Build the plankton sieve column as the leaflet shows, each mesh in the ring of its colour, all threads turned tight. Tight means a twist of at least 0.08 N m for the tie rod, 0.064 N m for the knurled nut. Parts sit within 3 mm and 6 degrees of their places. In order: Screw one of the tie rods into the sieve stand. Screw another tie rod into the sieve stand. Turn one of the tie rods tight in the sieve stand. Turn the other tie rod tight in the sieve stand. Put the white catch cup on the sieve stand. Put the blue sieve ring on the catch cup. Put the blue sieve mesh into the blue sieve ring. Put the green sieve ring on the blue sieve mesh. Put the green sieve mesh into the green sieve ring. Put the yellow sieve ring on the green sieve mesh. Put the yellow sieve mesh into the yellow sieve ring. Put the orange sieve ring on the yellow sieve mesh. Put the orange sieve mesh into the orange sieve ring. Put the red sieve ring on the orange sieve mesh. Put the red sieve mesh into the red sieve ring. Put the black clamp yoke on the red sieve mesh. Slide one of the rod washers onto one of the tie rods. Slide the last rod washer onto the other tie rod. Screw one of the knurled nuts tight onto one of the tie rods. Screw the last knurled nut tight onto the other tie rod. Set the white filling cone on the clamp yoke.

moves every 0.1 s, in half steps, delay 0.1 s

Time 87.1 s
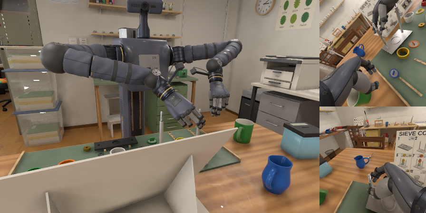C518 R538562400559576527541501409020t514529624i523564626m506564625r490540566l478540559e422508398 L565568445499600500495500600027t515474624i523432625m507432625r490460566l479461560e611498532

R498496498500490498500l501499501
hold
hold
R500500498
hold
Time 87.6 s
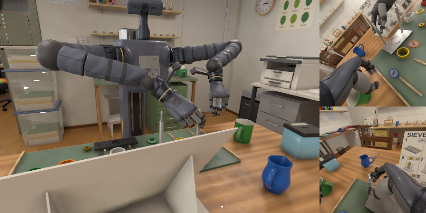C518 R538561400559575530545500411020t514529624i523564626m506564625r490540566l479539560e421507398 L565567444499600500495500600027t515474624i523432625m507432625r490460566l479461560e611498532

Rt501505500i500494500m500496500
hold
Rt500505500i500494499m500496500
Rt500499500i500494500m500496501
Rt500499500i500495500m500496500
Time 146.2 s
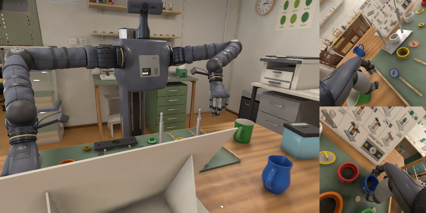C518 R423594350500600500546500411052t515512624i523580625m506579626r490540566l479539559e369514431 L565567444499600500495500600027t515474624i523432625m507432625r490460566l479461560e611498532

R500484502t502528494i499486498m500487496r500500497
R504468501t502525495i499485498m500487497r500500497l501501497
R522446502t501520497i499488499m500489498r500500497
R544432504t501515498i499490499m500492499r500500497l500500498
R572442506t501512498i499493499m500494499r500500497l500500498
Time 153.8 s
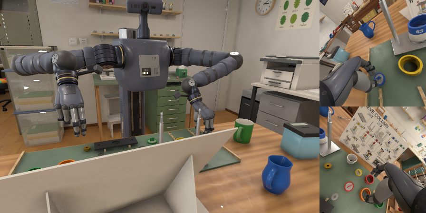C518 R437563382500600500546500411064t515507624i524586625m506586625r490541566l479539560e360521450 L553590438500600500433500574016t515468624i523438625m507438625r490460566l479461559e600515498

R491520496
R496514497
hold
hold
hold
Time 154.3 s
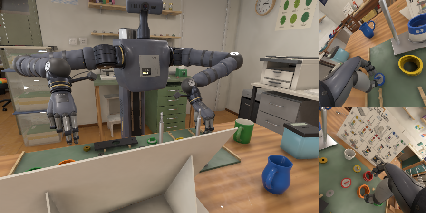C518 R435567381500600500546500411064t515507624i524586625m506586625r490541566l479539560e359521451 L553590438500600500433500574016t515468624i523438625m507438625r490460566l479461559e600515498

hold
L500512500
L500522500500498500500
L500524500
L500520500
hold
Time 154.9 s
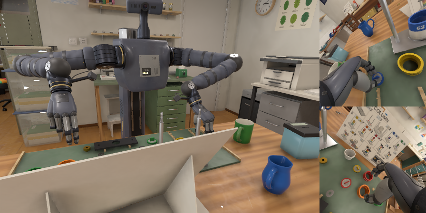C518 R435567381500600500546500411064t515507624i524586625m506586625r490541566l479539560e359521451 L553594438500600500432500573016t515468624i523438625m507438625r490460566l479461559e600518497

hold
L500500502
hold
R498502500t500499500i500501500m500501500 Lt500496500i500503500m500503500
R489506496 L502502500t500495500m500504500
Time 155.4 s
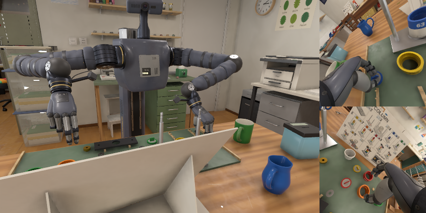C518 R435567381500600500546500411064t515507624i524587625m506586625r490541566l479539560e359521451 L553595439500600500432500573014t515468624i524438625m507438625r490460566l479461559e600518498

R476514489 Li500504500m500504500
R457528478 Lt500496500i500504500m500504500
R441540468e494510523 Lt500497500i500504500m500504500
R428548462e494512523 Lt500496500i500504500m500505500
R424550461e497506514 Lt500496500i500504500m500505500
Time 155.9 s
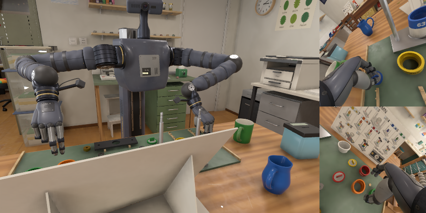C518 R422576374500600500546500411066t515507624i524587625m506587625r490541566l479539560e358523456 L553595438500600500432500573002t515462624i524444625m507445625r490460566l479461559e600519498

R431546465e499502506 Lt499500500i500501500m499500500
R444540471 L498500500t500495498i499501499m499501499r500500499l500500499
R463530481 L496490499t501492497i499502499m500502498r500500497l501500497
R478522490 L491476494m500503498e496484491
R491514496 L473460483500502500500i500504499m500504498r500500497l501499497e484476475
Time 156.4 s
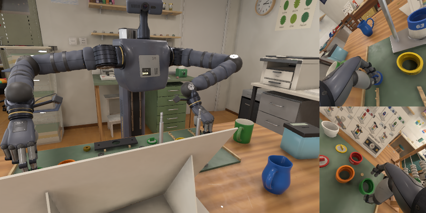C518 R409585367500600500546500411066t515507624i524587625m506587625r490541566l479539560e358523456 L552593438500600500432500573001t515460624i523444625m506445625r490460564l479461558e600518497

R498510500 L452450473500508500500t500494498r500500497e475474463
R500506500 L438446464500518500500r500500497l500500498e470470456
L431444458500526500500r500500497l500500498e463466456
R500500500 L429442458500530500500e465466461
R500498500500500498500 L427442458500530500500e462468462
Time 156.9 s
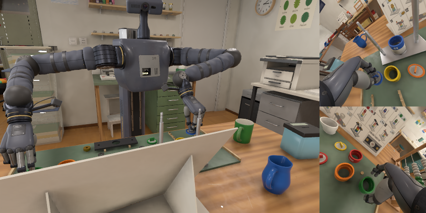C518 R408588367499600500546500411066t515507624i524587625m506587625r490541566l479539560e358523456 L535578428500600500447500585000t515461624i524445625m506445625r490460560l479460554e591508486

L429444456500530500500r500499499l500499499e460466464
L432446451500528500500
L445452435500522500500
L464464422500516502500r499499499l500499499
L492488413500510502500
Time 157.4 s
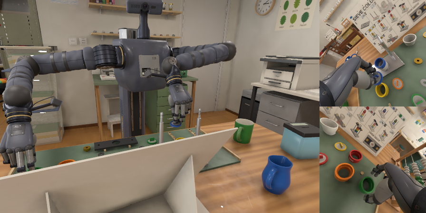C518 R408587367500600500546500411066t515507624i524587625m506587625r490541566l479539560e358523456 L519564411501600501468499595000t515461624i524445625m506445625r490459558l479459553e580502476

L515512411e472512478
L521532431
L516544456
L510542479
L505532493
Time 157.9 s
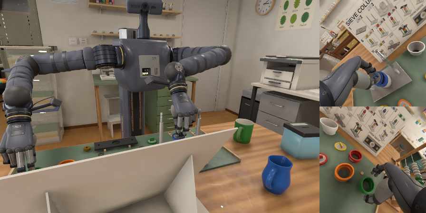C518 R409587367500600500546500411066t515507624i524587625m506587625r490541566l479539560e358523456 L522572395500600501469499595000t515461624i524445625m506445625r490459558l478458552e574508472

L502520500
L502512500
hold
hold
hold
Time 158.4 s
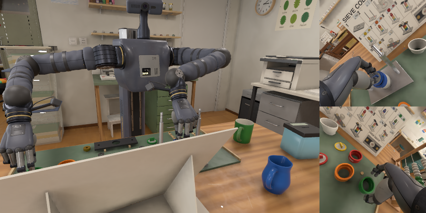C518 R409587367500600500546500411066t515507624i524587625m506587625r490541566l479539560e358523456 L523575395500600501469499595000t515461624i524445625m506445625r490459558l478458552e574510471

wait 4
L502502502492498500500
L503504505487498502500
L503506505491500502500
L502508500
L500510500t501494498i499504498m500503499r500499499
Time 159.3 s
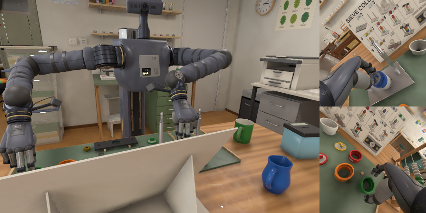C518 R409587367500600500546500411066t515507624i524587625m506587625r490541566l479539560e358523456 L523576395499600494468505595000t515461624i524445625m506445625r490459558l478458552e576511473

L500510500
L500516500
L500520500
hold
L500504500
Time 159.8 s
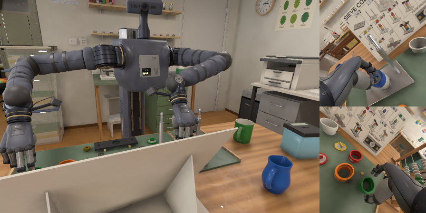C518 R409587367500600500546500411066t515507624i524587625m506587625r490541566l479539560e358523456 L523580395499600494469505595000t515461624i524446625m507445625r490458557l478458552e576514473

hold
hold
R500516500 L500500500t501495498i499503499m500502499
R500530500500500502500 Lt500498500i500501500m500501500
R500532500 L500500500t500501500i500499500m500499500
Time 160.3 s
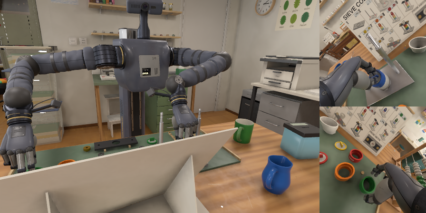C518 R408591367500600500546500411066t515507624i524587625m506587625r490541566l479539560e358522455 L523580395499600494469505595001t515461624i524445625m507445625r490458557l478458552e576514473

R500524500 Lt500502500i500498500m500498500
R500512500 Lt500503500i500496500m500496500
L500496500i500497500m500497500e500490500
L500482500t500502500m500497500r500500502l500501502
L500472502i500499500r500501504
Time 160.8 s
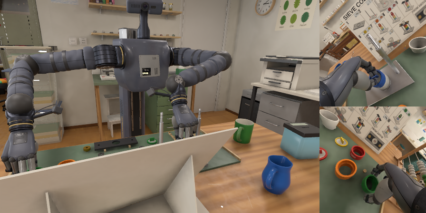C518 R409594367500600500546500411066t515507624i524587625m506587625r490541566l479539560e358521454 L523579395499600494469505595008t515464624i524442625m507441625r490458557l478458552e576513473

L502480502t500501500r500501503l501502503
Lt500501500r500503504l500501502
Li500499500r500502504
Ll500500502
R500500500t500505500i500496500m500496500 L500498502m499500500
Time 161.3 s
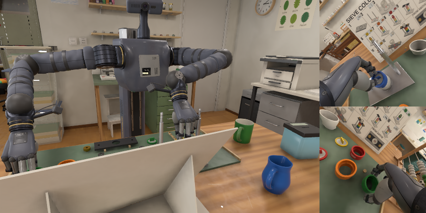C518 R408594367500600500546500411066t515507624i524587625m506587625r490541566l479539560e358521454 L523576395499600494469505595010t515466624i524440625m507440625r490461564l478460556e576511473

R500502500t500506500i500495500m500495500 L496492511r500499501
Ri500495500m500495500 L491488527r500499501l500500502
Rt500505500i500495500m500495500 L482486554502502500500r500499501
Rt500503500i500498500m500498500 L479488577502506500500e521482516
Rt501513499i499494500m500494499r500500499l500500498e500508502 L501490590502506498500r500500501l501500501e539478530
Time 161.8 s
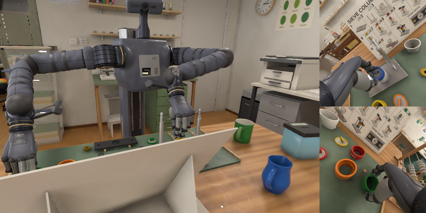C518 R408594367500600500546500411053t515513624i524581625m506580626r490541566l479539560e358521453 L519573406499600495471505595010t515466624i524440625m506440625r490460565l478460559e580508475

Rt502525496i499489499m500489497r500500497 L531490593502506498500e554482547
Rt502529494i499486498m500486496l501500497 L560490583504506501500e569484566
R502496500t501524495i499488498m500488497r500500497 L581490568504506501500e574484581
R502484500t501521496r500500497l501501498 L590492560504506499500e572486591
R506468503t501517497i499491499m500491498l501501498 L594492554504504499500e567488598
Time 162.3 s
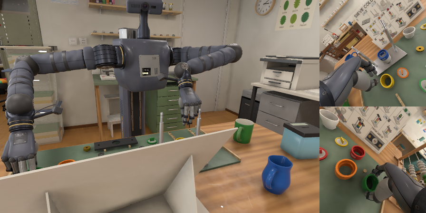C518 R409594367500600500546500411049t515516624i524579625m506579625r490541562l479539556e358522454 L533571426499600496475503597010t515466624i524440625m506440625r490460566l479460559e594504489

R521448510t500513498i499493499m500492499r500500497l500500498 L594490552504504499500e560490605
R541434520t500511498i499494499m500494499l500500498 L592492552504506499500e551492609
R569444531t500509499i500495500m500495499r500501497l500500498 L585494547502506500500e538494603
R590464539t501508499i500496500l500501498 L572494540502504500500e526496588
R598476541t501509499 L552496528e515498562
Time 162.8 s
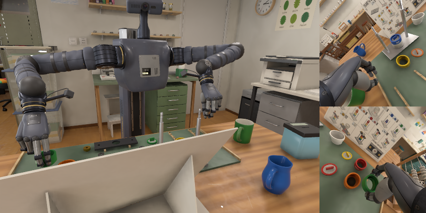C518 R423579374499600500546500411050t515514624i524579625m506579625r490541558l479540552e358522454 L560568441500600499480501598010t515466624i524440625m506440625r490460566l479460559e610502523

R598480543r499501499l500501499 L532498516502502500500
R598480543 L519498510
R600480543t500510499i499495499r499501499l500501499 L513498507
R599480545r500501499
R599480545
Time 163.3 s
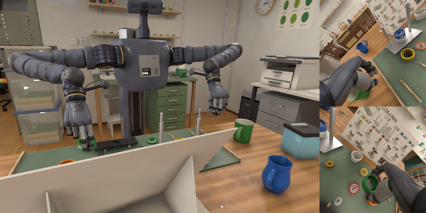C518 R451574386499600500546500411050t515514624i524579625m506579625r490543556l478542551e365516438 L565568444499600500481500598010t515466624i524440625m506440625r490460566l479460559e611502530

R600480543t501511499
R600480543
R599480545e589450407
R599480545m500494499e602444411
R600478543e617448420
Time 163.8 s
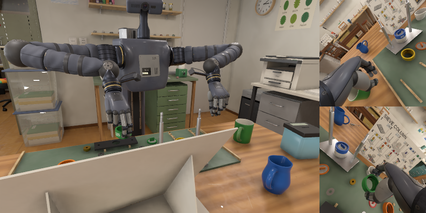C518 R476569398499600500546500411050t515514624i524579625m506579625r490543556l478542551e381507417 L565568444500600500481500598010t515466624i524440625m506440625r490460566l479460559e611502530

R599478545e627458432
R599480545e630462445
R600482543e632464460
R602480530e629468476
R602482511
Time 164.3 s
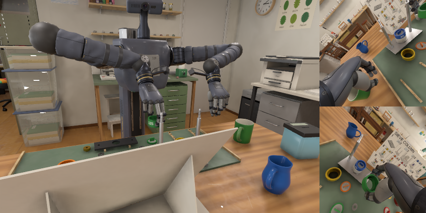C518 R506563410499600500546500411050t515514624i524579625m506579625r490543556l478542551e424493399 L565568444500600500481500598010t515466624i524440625m506440625r490460566l479460559e611502530

R585492471
R563504435
R538526426
R522544439e509526494
R509546463e505522495
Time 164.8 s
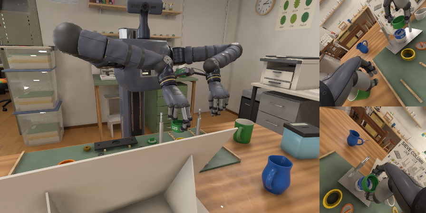C518 R523567397499600501546501411050t515514624i524579625m506579625r490543556l478542551e436496398 L565568444500600500481500598010t515466624i524440625m506440625r490460566l479460559e611502530

R501536484e502514498
R499524494e500514498
R498514498e498512498
Re502502500
hold
